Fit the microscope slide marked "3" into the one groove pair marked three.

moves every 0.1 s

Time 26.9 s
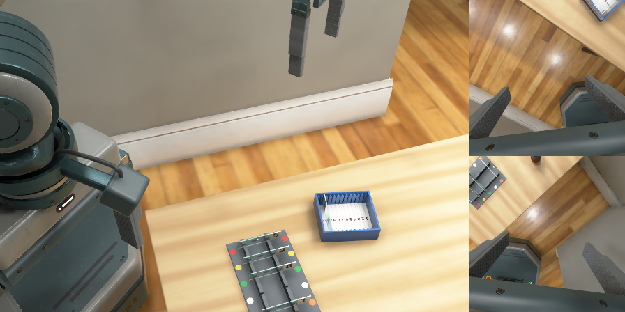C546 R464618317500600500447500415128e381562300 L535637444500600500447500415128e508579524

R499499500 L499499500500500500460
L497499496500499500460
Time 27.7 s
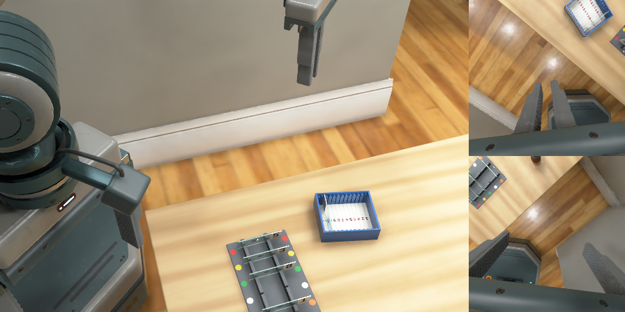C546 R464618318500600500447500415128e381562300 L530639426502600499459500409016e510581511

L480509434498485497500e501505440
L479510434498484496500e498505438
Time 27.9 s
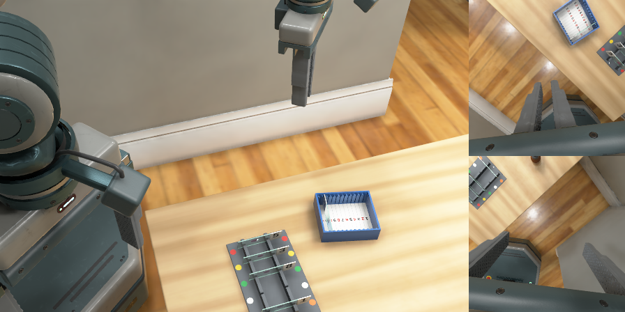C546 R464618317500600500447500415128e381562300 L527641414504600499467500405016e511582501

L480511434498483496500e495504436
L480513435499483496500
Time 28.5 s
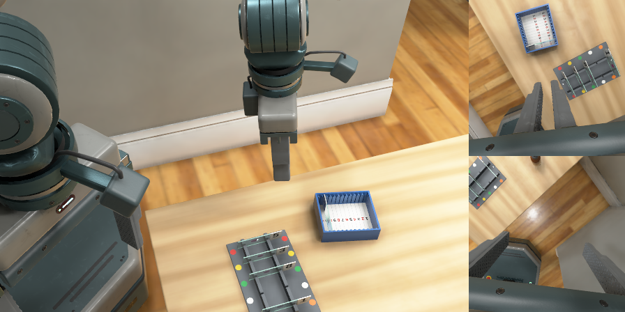C546 R464618317500600500447500415128e381562300 L517649381511599501500501400016e506586469

L484528448499477495500
L487528459500478495500e474513449
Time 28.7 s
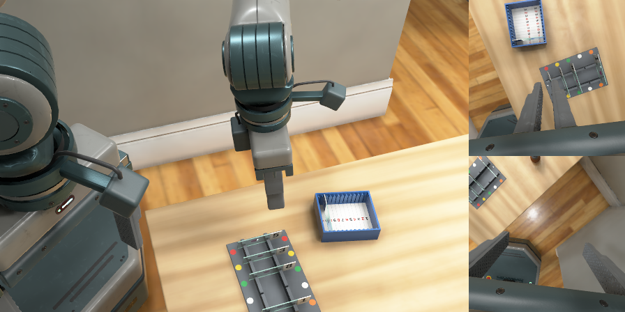C546 R464618317500600500447500415128e381562300 L515654372513599503513501401016e501588458

L491526471500480495500e478510461
L494524482500485496500e482512471
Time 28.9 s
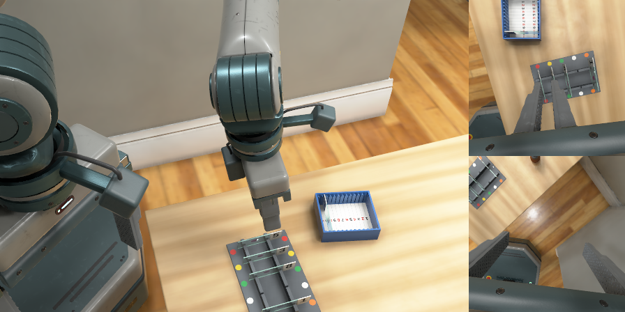C546 R464618317500600500447500415128e381562300 L513659367515599505525501403016e497590450

L496522489499491497500e487514481
L498519494499495498500e491511489
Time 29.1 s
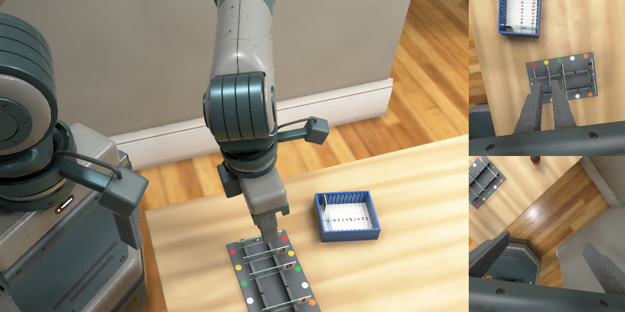C546 R464618317500600500447500415128e381561300 L513662365516599506529501404016e495592447

L499514498e494509492
L499508500
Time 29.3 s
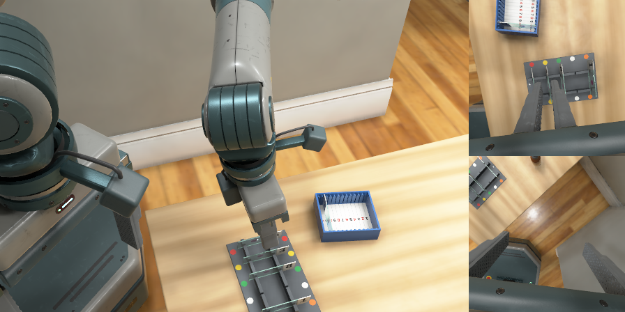C546 R464618317500600500447500415128e381561300 L513665365517598506531500405016e494593446

hold
hold
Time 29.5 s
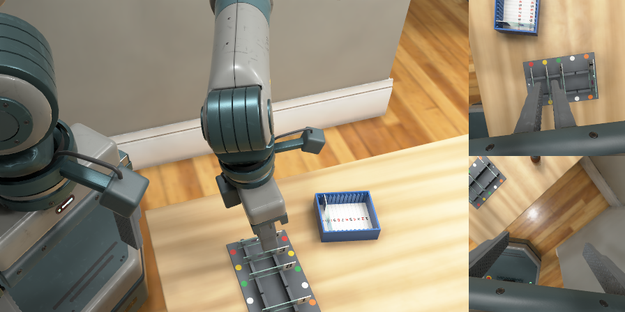C546 R464618317500600500447500415128e381561300 L513666365517598506531500405016e494594446

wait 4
L499498503
hold
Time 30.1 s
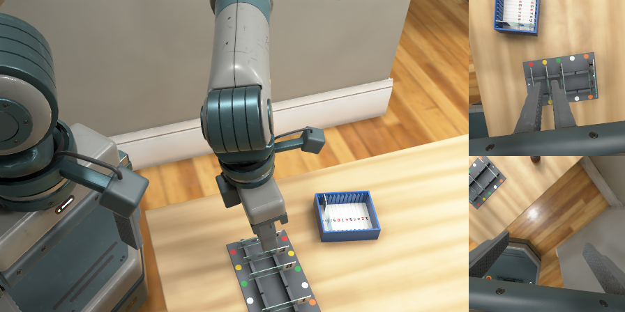C546 R464618317500600500447500415128e381561300 L513666365517598505531500405016e494594446

hold
hold
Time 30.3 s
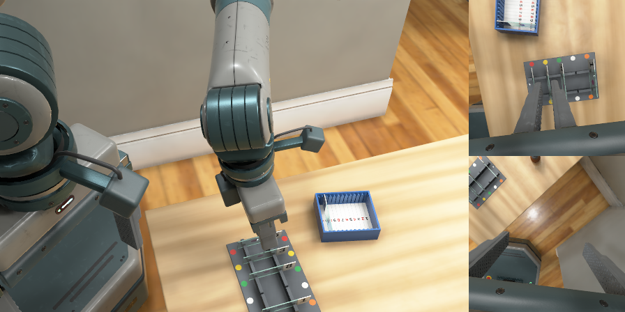C546 R464618317500600500447500415128e381561300 L513666365517598505531500405016e494594447

L500499501
L500503501
L500507500
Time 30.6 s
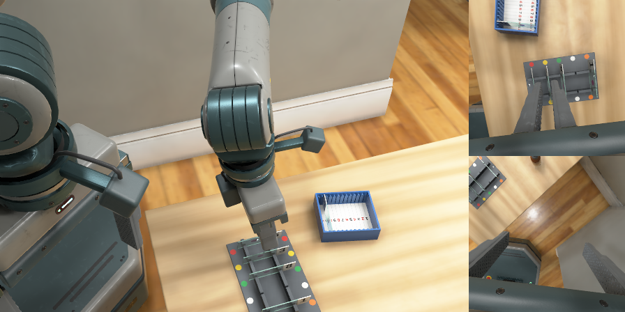C546 R464618317500600500447500415128e381561300 L513666365517598505531500405016e494594446

L499513501500501501500
L499516501
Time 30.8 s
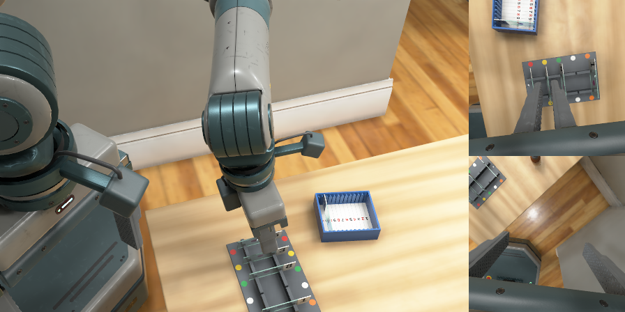C546 R464618317500600500447500415128e381561300 L513668365517598505531500405016e494595446

L500518501
L500517501
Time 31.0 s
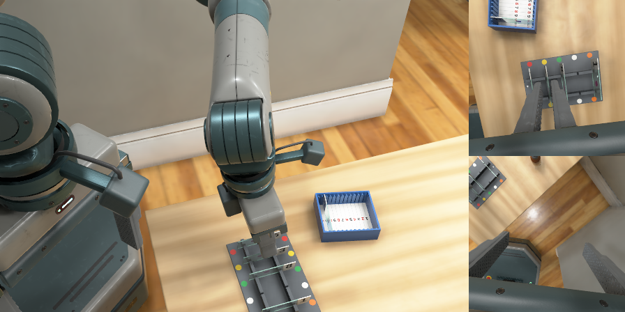C546 R464618317500600500447500415128e381561300 L513671365516599506530501405016e493597446

L500514501
L500511501
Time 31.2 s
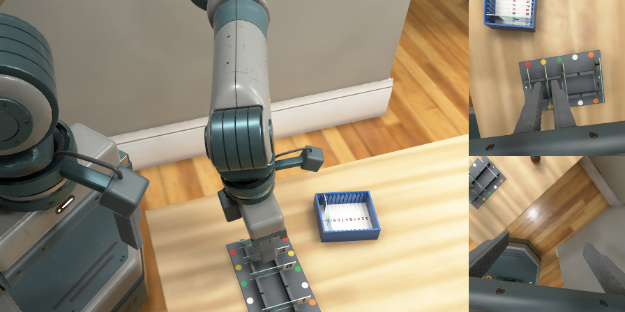C546 R464618317500600500447500415128e381561300 L513674364516599505530500405016e493599446

L499508502
L499505502
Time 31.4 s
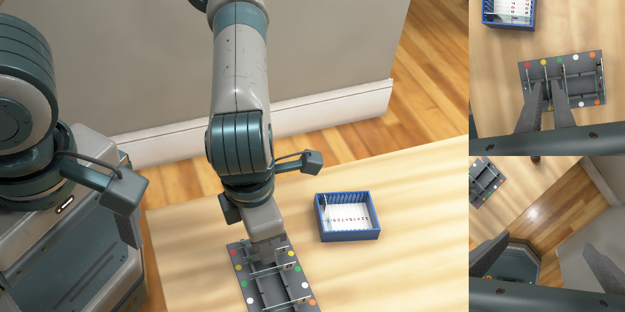C546 R464618317500600500447500415128e381561300 L513676365516599506530500405016e492600445

hold
hold
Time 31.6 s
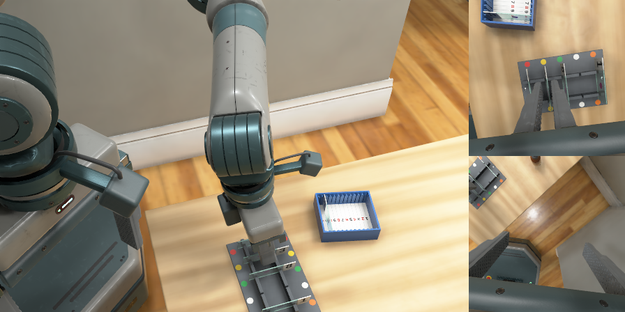C546 R464618317500600500447500415128e381561300 L513676365516599505530500405016e492600446

L500499501500500500484
hold
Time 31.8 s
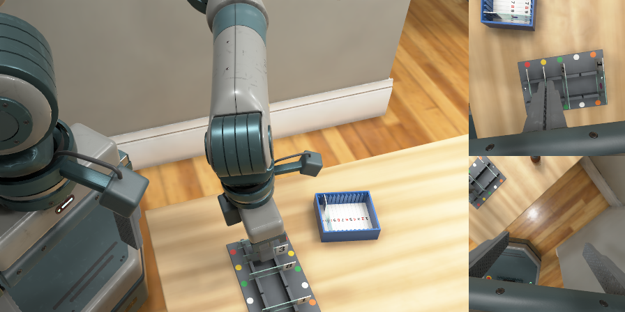C546 R464618317500600500447500415128e381561300 L513676365516599506530500405001e492600446

hold
hold
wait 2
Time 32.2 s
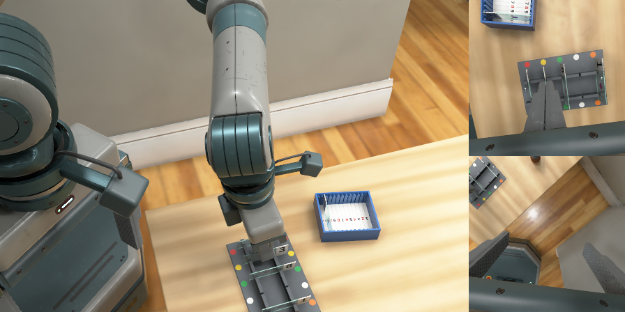C546 R464618317500600500447500415128e381561300 L513676365516599506530501405000e492600445

L499493502
L499486502
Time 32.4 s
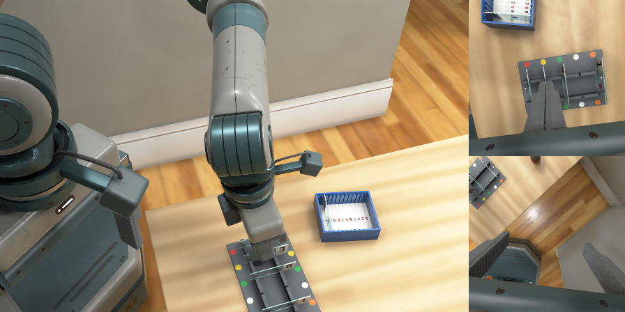C546 R464618317500600500447500415128e381561300 L513675365516599506530501405000e492600445

L501478502500502500500
L504474504500504500500e505485501
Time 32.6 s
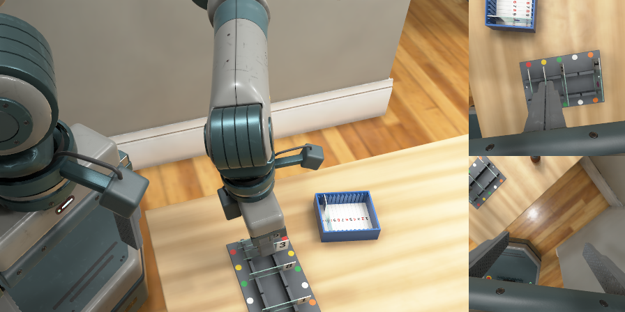C546 R464618317500600500447500415128e381561300 L513672365516599506529501404000e493599446

L510474506500512500500e508484507
L517477509500521500500e511485514
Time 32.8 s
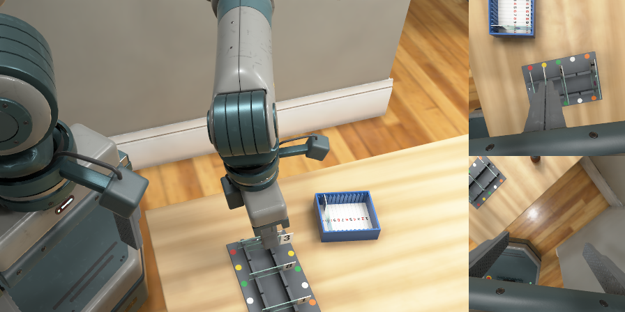C546 R464618317500600500447500415128e381561300 L515667365517599504522501402000e494596447

L523483512500529500500e513488518
L528487515500534500500e514491523
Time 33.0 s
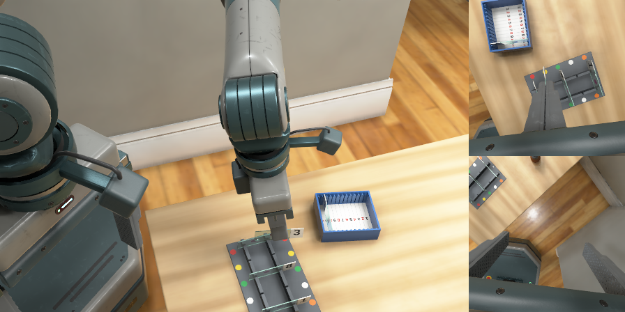C546 R464618317500600500447500415128e381561300 L519665367517599501505501400000e497593450

L530490516500537500500e514492525
L530493516500538500500e512495525
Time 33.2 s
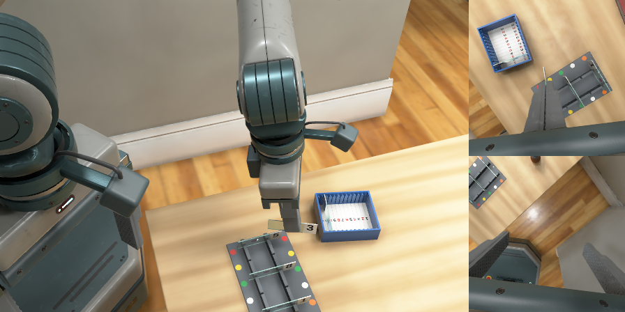C546 R464618317500600500447500415128e381562300 L523664369517599499489501401000e499592455

L530494516499539500500e512496524
L530496516499539500500e510498523
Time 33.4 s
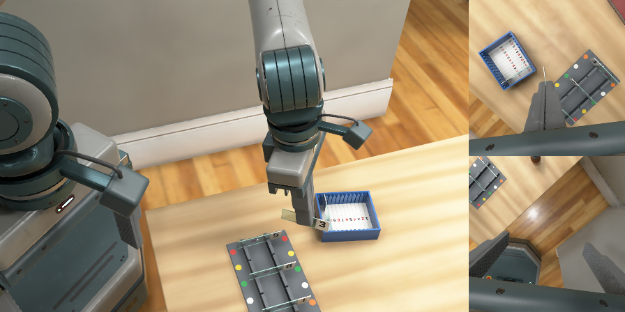C546 R464618317500600500447500415128e381561300 L529663372516599494461500408000e502591459

L530497517500539500500e508499520
L530498516500538500500e506499516
